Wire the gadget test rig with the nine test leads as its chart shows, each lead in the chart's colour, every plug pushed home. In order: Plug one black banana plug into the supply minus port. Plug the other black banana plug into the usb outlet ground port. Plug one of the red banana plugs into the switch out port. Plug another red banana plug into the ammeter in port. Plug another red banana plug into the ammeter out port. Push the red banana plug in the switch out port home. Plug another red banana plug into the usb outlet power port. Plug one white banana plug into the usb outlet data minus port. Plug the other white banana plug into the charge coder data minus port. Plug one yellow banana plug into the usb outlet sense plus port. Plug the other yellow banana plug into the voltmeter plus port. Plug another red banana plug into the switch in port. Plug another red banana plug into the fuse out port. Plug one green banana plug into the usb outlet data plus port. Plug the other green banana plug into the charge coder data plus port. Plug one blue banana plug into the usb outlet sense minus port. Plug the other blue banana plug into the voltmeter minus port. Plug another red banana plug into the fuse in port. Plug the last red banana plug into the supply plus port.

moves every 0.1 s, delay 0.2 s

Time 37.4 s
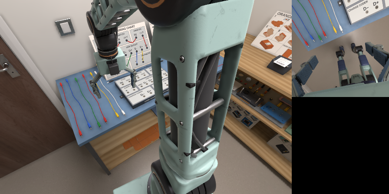C548 R468608360500600499591501541138e510499292

hold
B500499500
B501497501
B502494502
B503490502
B504487502
B505484503
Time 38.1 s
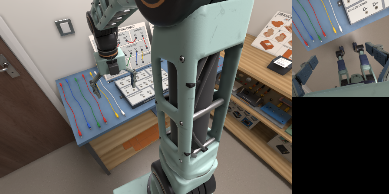C548 R468608360500600499591500541138e510499293

B505481505
B506478505
B507476505
B508473506
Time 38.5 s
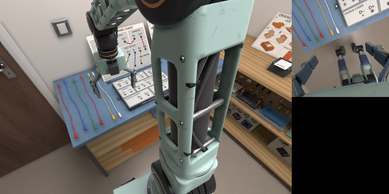C548 R468608360500600499591500541138e510499292

B509471507
B509469507
B509467507
B510465508
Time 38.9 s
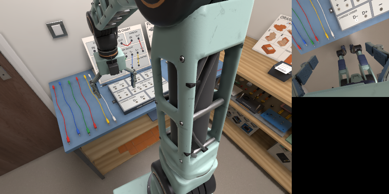C548 R468608360500600499591500541138e510499293

B511464508
B511464508
B511462508
B511461509
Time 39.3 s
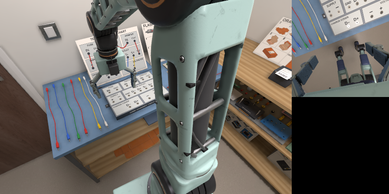C548 R468608360500600499591501541138e510499292

B511462509
B511461509
B511462508
B511462508
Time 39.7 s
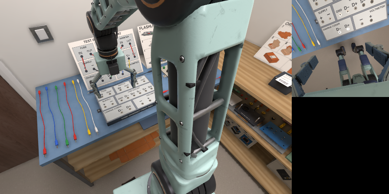C548 R468608360500600499591501541138e510499292

B511463508
B511464508
B510466508
B510467508
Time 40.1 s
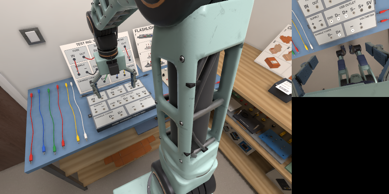C548 R468608360500600499591501541138e510499292

B509469507
B509471506
B508473506
B507475506
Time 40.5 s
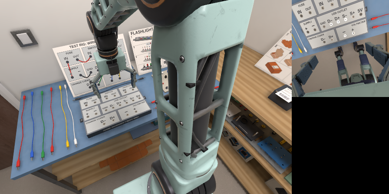C548 R468608360500600499591501541138e510499292

B506477505
B506480504
B505484503
B504487503
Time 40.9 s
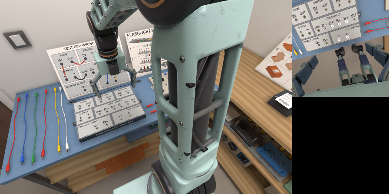C548 R468608360500600499591501541138e510499292

B503490503
B502493502
B501496501
hold
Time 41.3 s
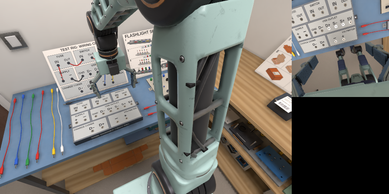C548 R468608360500600499591501541138e510499292

hold
R494503503499504502461
R488508507498508504460
R478515513496515507460
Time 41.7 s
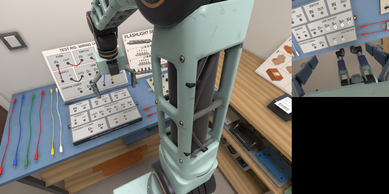C548 R468608360500600499591501541138e510499292

R469520518494521510460
R462524522491524512460
R459526524489527513460
R457528525488528513460
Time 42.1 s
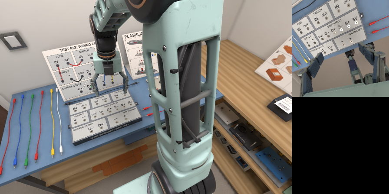C548 R461613364491600495597510524108e506503302

R457528525486528513460
R457527525484527512461
R457527525483527512500
R456527524482526511500
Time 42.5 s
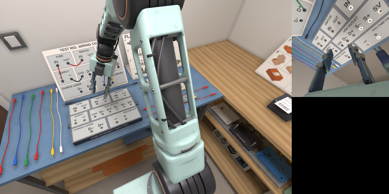C548 R440626376467593484593528476042e500513321

R456527524480525510500
R457526525479524509500
R457526525478523509500
R460525523478520509500
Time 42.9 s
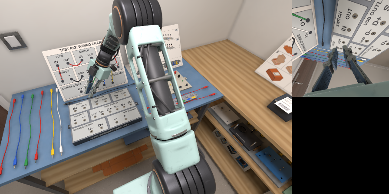C548 R424636385449583476574528439018e494531340

R464522520480517507500
R474515514486512505500
R483509508491508504500
R492504505
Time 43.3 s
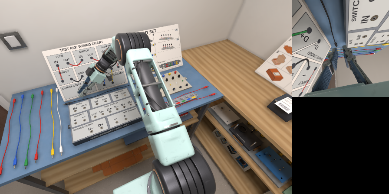C548 R404649396431565469546506412018e489556352

R498501502499502501500
hold
hold
R494503498
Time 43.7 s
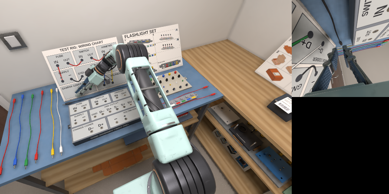C548 R400651398427560468540500408018e489564355

R487506495500499500500
R478512491
R471516489501499500500
R471518488500499500500
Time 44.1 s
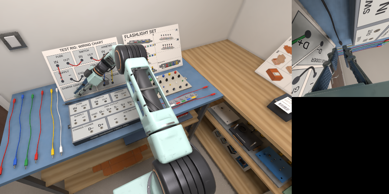C548 R397652397427560468540500408018e487565354

R476517490500499500500
R485515493
R492512496
R497506499
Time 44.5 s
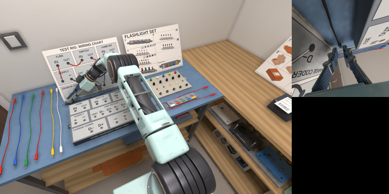C548 R387659393428560467542500409018e480573353

R499502500
R499502500500500500491
R499502500500500500491
R499502500500500500484
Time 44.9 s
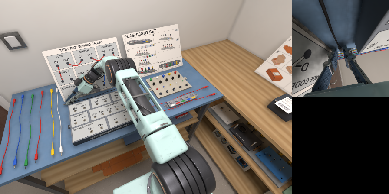C548 R383663391427560467542500409018e478576353

hold
hold
hold
hold
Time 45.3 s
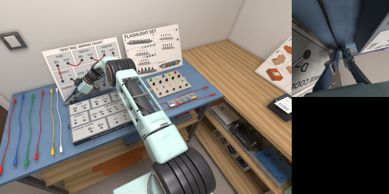C548 R383663391427560466542500409011e478576353

hold
R500497500
R501492500501500500500
R504484499505499500500
R509479497510496499500
R516479493517493498500
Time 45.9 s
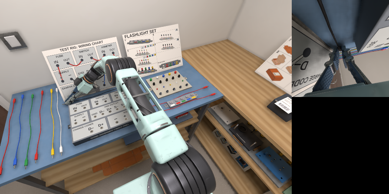C548 R383661391427560467542500409010e479574352

R522483491524490497500
R526486489528488495500
R528488488529486494500
R528489488530485492500
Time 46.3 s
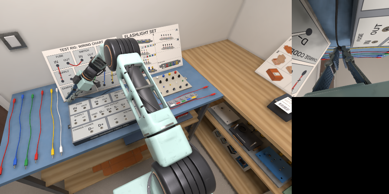C548 R388654389430567475548518414010e483553348

R528489488529484491500
R525489484528483490500
R523491481528483489500
R521492478527483487500
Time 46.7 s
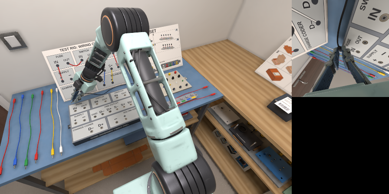C548 R400648384440580496566547442010e488532337

R519493476526484486500
R517494476525484485500
R515494477522485485500
R513495479519487486500
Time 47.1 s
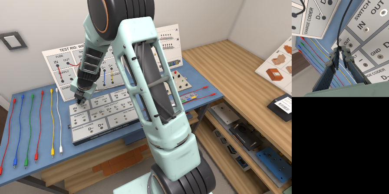C548 R412644375454586521586549488010e489518322

R512495482517489487500
R511496484515490487500
R509498483514490487500
R507500482514491487500
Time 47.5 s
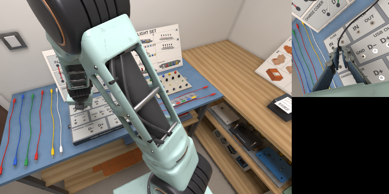C548 R418642366464586537593532517010e479511300

R505503481513492488500
R500507481509494491500e476515456
R496511484506497494500e480515469
R494511489e485512482
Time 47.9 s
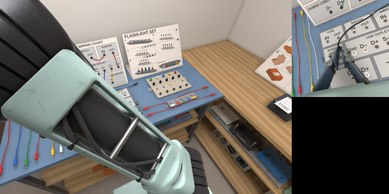C548 R422641357473581552592506538010e468513277

R494508492e491508492
R497504496e496503498
Re499500501
hold
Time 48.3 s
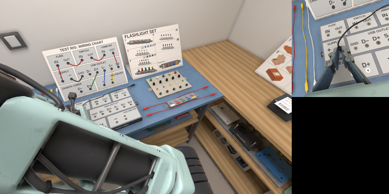C548 R420645352476580556591499541010e462518268

hold
hold
R500502500
R500504500
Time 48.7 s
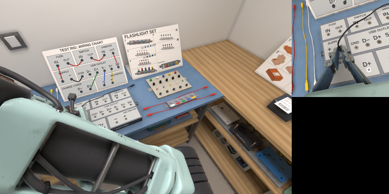C548 R420646351476580555591499541010e462518268

R499505500
R499506500501499500500
R500508500
R501510500499500500500
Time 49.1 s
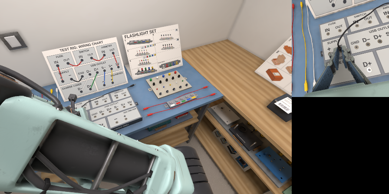C548 R420647351476580555591499541010e461519269

R500511500
R500513499
R500513498498500499500
R500512498
